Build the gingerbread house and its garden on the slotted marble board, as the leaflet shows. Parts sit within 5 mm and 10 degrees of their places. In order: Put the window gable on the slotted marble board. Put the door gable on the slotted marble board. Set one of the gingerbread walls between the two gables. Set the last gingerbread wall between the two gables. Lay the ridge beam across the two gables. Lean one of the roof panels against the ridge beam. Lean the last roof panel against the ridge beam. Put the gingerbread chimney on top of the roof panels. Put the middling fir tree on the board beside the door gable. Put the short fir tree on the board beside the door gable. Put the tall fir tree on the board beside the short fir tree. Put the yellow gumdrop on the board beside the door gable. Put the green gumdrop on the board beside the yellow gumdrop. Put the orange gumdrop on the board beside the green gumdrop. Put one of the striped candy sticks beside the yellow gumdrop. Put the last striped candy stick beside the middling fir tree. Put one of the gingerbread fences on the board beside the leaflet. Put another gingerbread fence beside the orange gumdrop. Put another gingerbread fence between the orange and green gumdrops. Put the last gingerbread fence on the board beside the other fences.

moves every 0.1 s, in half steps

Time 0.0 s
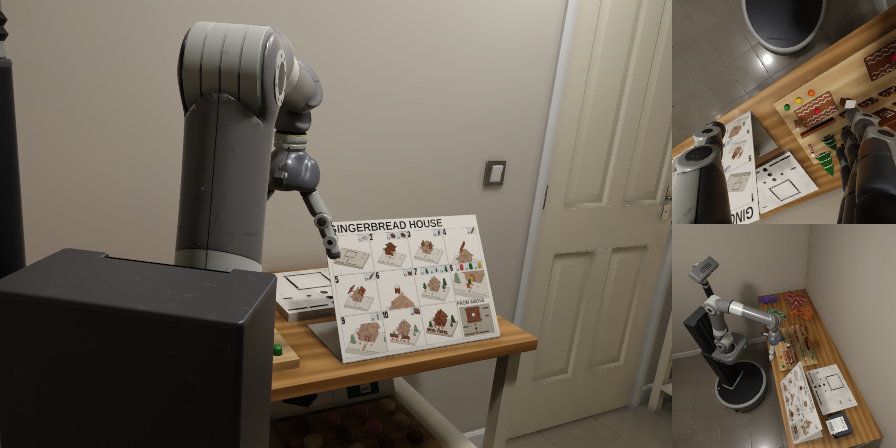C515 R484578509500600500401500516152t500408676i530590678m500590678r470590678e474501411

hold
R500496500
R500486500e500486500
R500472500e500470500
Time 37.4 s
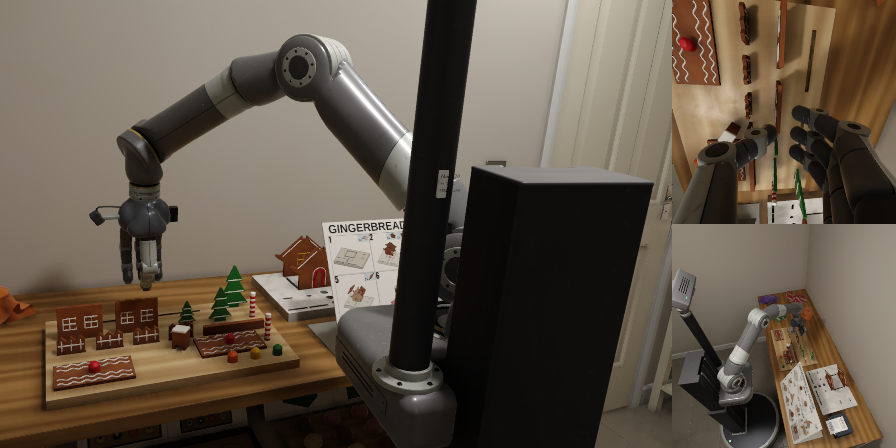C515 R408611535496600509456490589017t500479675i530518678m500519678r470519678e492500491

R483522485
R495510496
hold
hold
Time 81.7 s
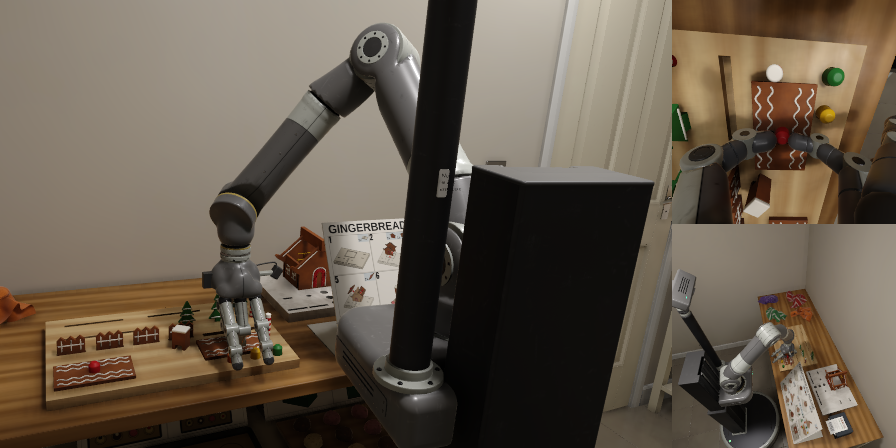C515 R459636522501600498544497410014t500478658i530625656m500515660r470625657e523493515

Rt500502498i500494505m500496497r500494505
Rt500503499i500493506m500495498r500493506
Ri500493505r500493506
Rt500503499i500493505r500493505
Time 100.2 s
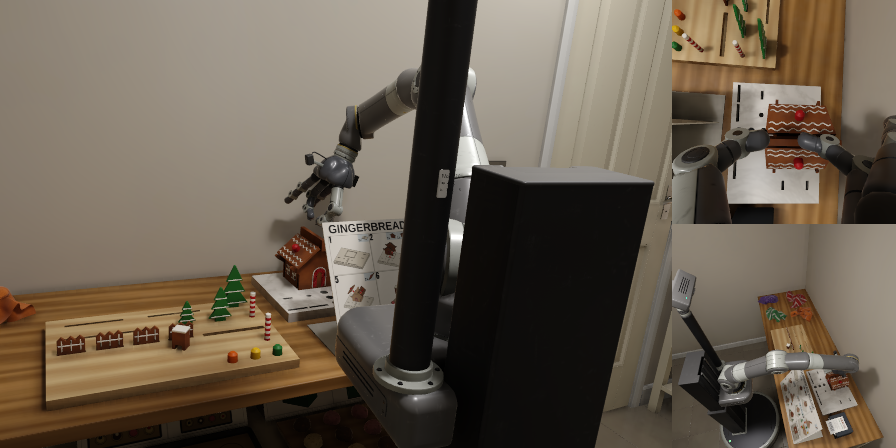C515 R495594612464592485455497589040t500468663i530625657m500531666r470625657e553503534

Rt500454519m500549518
Rt500447509m500553508
Rt500465501m500535500
Rt500482498m500517498
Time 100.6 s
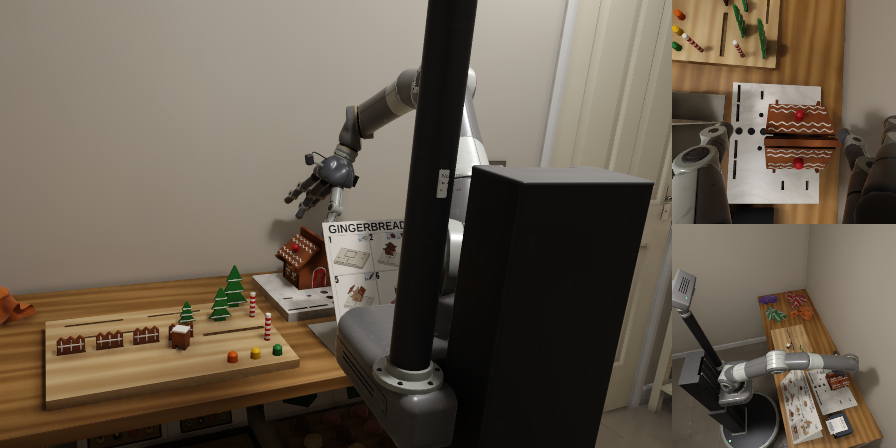C515 R495594612464592485455497589149t500415678i530625657m500587679r470625657e553503534

Rt500490497m500506499
Rt500494498
R500496500t500501499m500496500
R498486499t500511500m500488500
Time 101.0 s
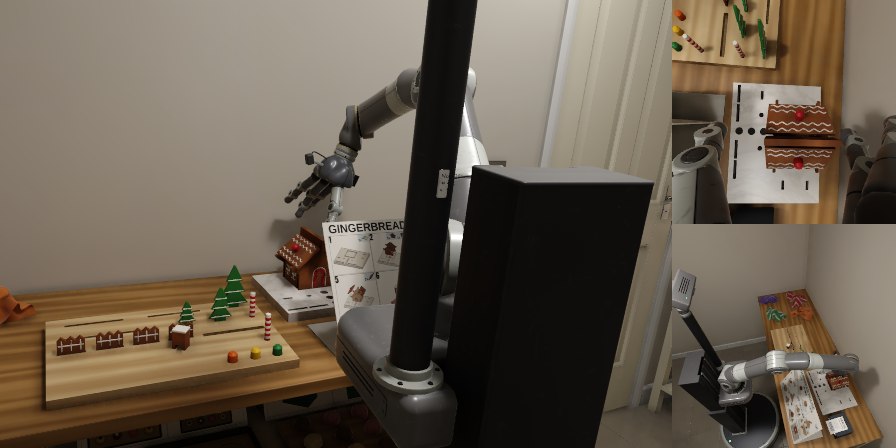C515 R495593612464592485455497589152t500411676i530625657m500587679r470625657e553503534

R495476496t500512500m500489500
R489482482t500510499m500490499
R481494469501504498500t500507499m500490499
R477502463500522496500t500506500m500489500
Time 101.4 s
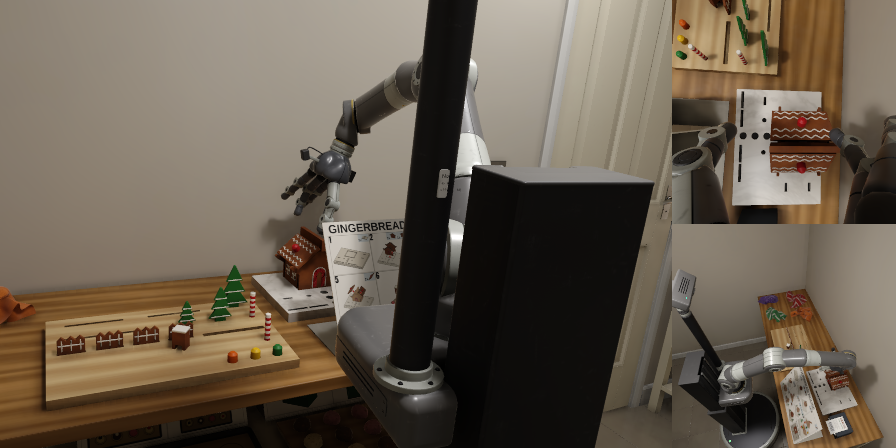C515 R492590607464592486458497591124t500424676i530625657m500572678r470625657e552499530

R475506458499538493500t500506500m500488500
R466512445500548491500t500506500m500488500
R454518428501554489500t500507500m500488500
R446522418501556489500t500508499m500488500
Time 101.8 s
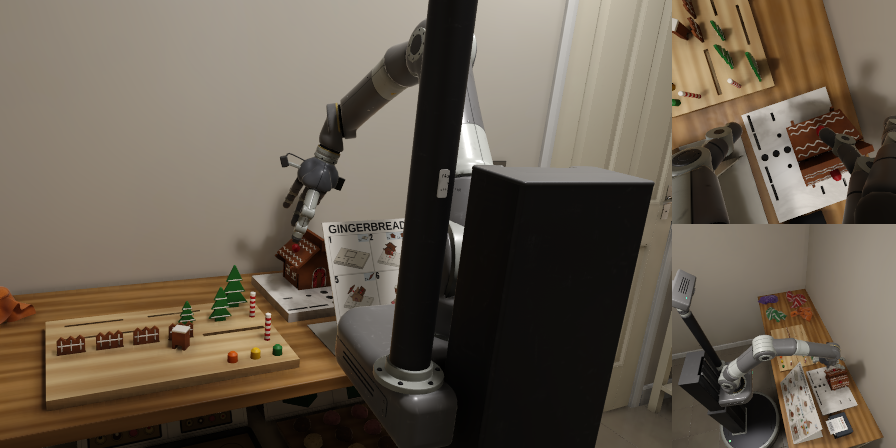C515 R483594594468595499496500600103t500431676i530625657m500557678r470625657e547487518

R445524415501554489500t500508499m500488500
R449524419501552489500t500509500m500488500
R449522424501552489500t500509500m500488500
R449520424501550489500t500510500m500488500
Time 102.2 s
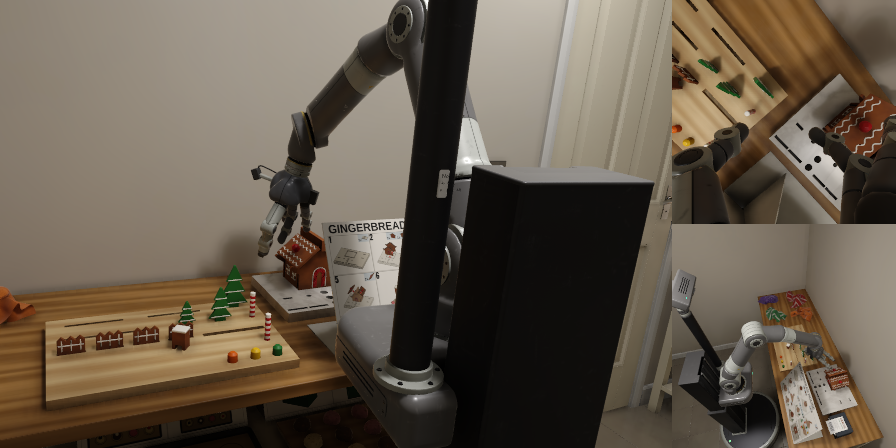C515 R472599577478597510536498593078t500441676i530625657m500543678r470625657e537480503

R449522424499550488500t500510500m500488500
R448524423498552490500t500509500m500489500
R445524419495554491500t500511500m500495500
R446524418493556492500t500512500m500496500
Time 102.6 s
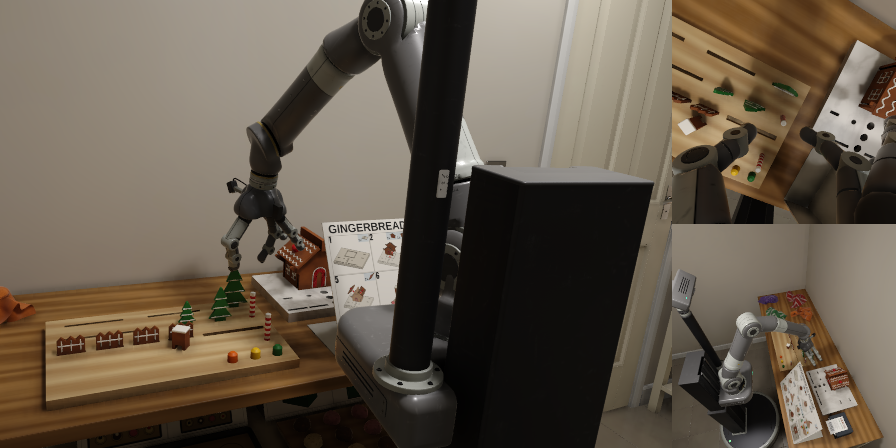C515 R460604559490598514570497571056t500453676i530625657m500532678r470625657e525479492

R445524419492556494500t500512500
R445526419491556496500t500512500
R445526419489556495500t500501500m500497500
R445526419489556495500t500503499i500497503m500492498r500497503
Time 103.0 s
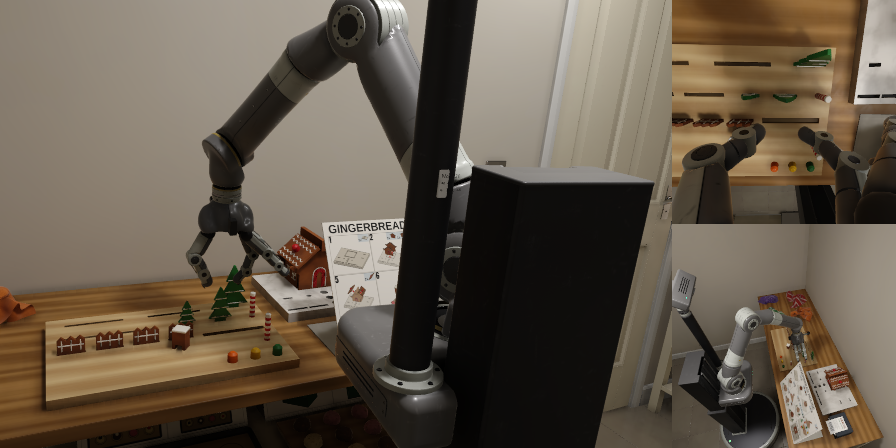C515 R448610541499600509594498535043t500462676i530625657m500529678r470625657e512482486

R445526419491554496500t500502500i500501500m500499500r500500501
R452524427491554496500t500505499i500499501m500497499r500499501
R460520439489554495500t500504500i500501499m500504501r500501499e463522489
R467518452491546496500t500501500m500501500r500501499
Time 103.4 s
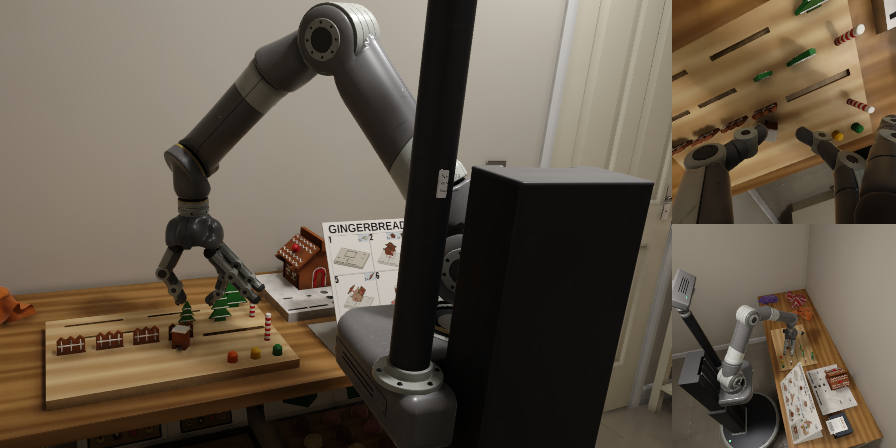C515 R438615526505600501600495494038t500466676i530623659m500527678r470623659e502487481

R473520459495530497500t500504499i500499500m500495499r500499500
R477524463498516499500t500502500i500502498m500502500r500502498
R484526473i500504496r500504496
R492520488499500502500i500505496r500503497
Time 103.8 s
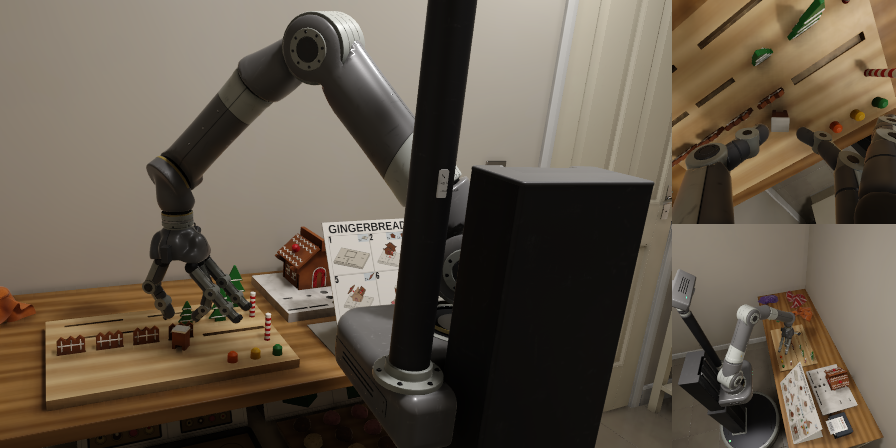C515 R434621519506600499598494483037t500468675i530621660m500528677r470621660e496491479

Ri500505496m500502501r500505496
Ri500503497
R500498500
Rr500503497
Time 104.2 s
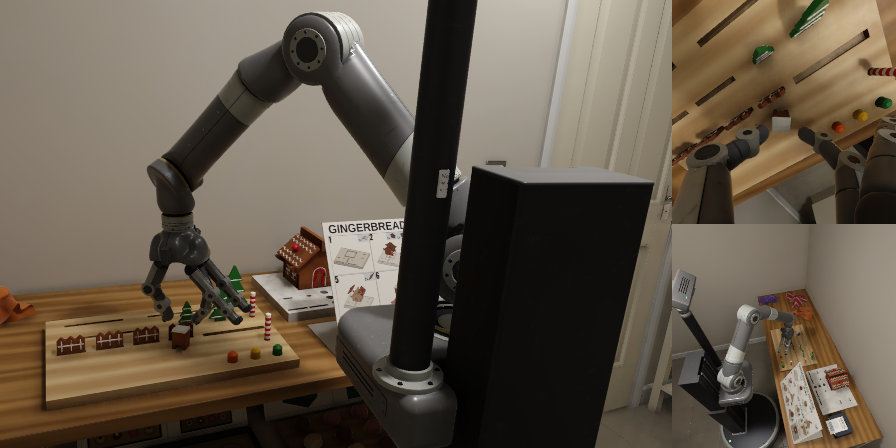C515 R433621519505600499598495483038t500468675i530622659m500529678r470623658e496491479

R500508500i500503497
R500518500
R498528499r500503497
R498534499
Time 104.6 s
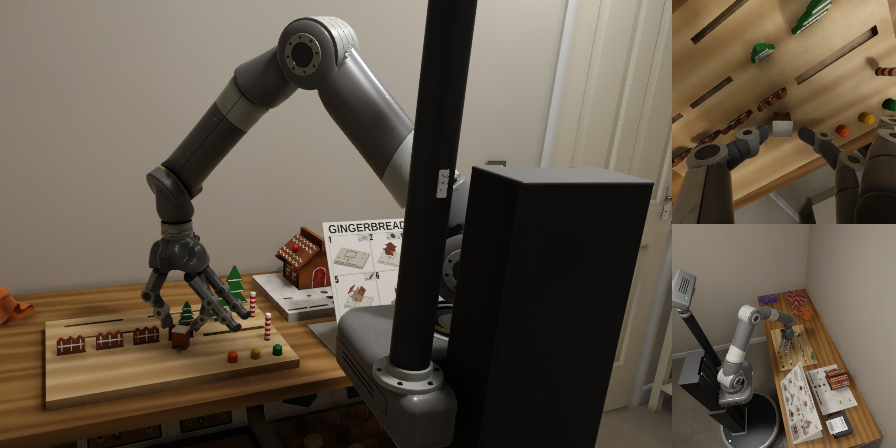C515 R433625519505600499598495483038t500468675i530622660m500529678r470622659e494492480

R500532500
R502522501
R502512501
hold
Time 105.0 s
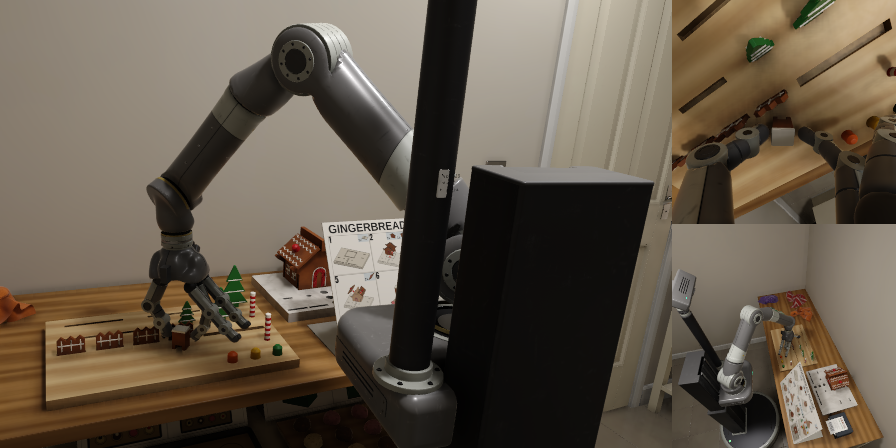C515 R433630519505600499598495483038t500468675i530622660m500529678r470622659e492495481

R500500500
Rt500504501i500503497m500495500r500503498
hold
Rt500505500m500494500
Rt500506500m500494500
